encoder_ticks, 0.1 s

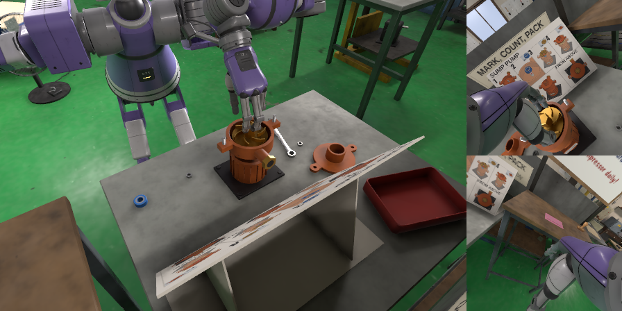R joints 29 83 48 112 87 -96 17, 420 -434 217, 0 0 -100, 100 0 0, 96, tips 15 -12 123, 21 106 124, 4 106 125, -13 107 122. L joints 147 52 -89 122 75 -87 73, 510 155 173, 0 0 -100, -100 -6 0, 51, tips 15 -15 124, 23 -79 126, 6 -83 125, -10 -40 66. Torso joints 290. Base. Camera 959 -34 550, -66 24 -71, 36 93 -2
2374,2993,2594,3324,3038,956,2242,96,15,-12,123,21,106,124,4,106,125,-13,107,122,3719,2645,1032,3435,2907,1052,2876,51,15,-15,124,23,-79,126,6,-83,125,-10,-40,66,290,0,0,2048

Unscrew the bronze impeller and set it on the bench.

2374,2994,2594,3324,3038,956,2242,96,15,-12,123,21,106,124,4,106,125,-13,107,122,3710,2661,1037,3430,2910,1079,2824,39,15,-20,124,23,-75,126,6,-74,125,-10,-40,66,290,0,0,2048
